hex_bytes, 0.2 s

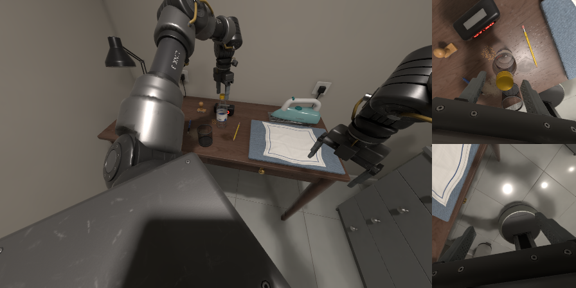R 341 357 244, 0 100 0, 54 0 -84, 110. L 35 371 717, 0 100 0, 54 0 -84, 64. Camera 1349, 0 72 69, 100 0 0

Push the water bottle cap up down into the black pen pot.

8008008008008008000007FF8008378008008006AB
